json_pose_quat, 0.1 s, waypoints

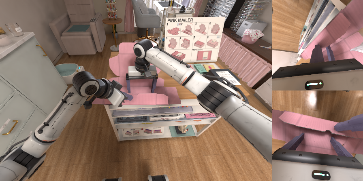R 557 -54 715, 1 0 -100, -1 100 0, 120. L 491 9 748, 39 -48 -78, 78 62 0, 0. Base. Head -3 48. Camera 148 -4 1182, 67 -4 -74, -5 -100 0
{"right": {"position": [0.557, -0.054, 0.715], "rotation": [0.004, -0.003, 1.000, 0.000], "gripper": 0.120}, "left": {"position": [0.491, 0.009, 0.748], "rotation": [0.296, 0.409, 0.851, -0.142], "gripper": 0.000}, "base": [0.000, 0.000, 0.000], "head": [-0.053, 0.838]}

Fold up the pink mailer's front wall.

{"right": {"position": [0.555, -0.054, 0.710], "rotation": [0.002, -0.006, 1.000, 0.001]}, "left": {"position": [0.472, 0.010, 0.756], "rotation": [0.295, 0.408, 0.852, -0.141]}, "head": [-0.042, 0.838]}
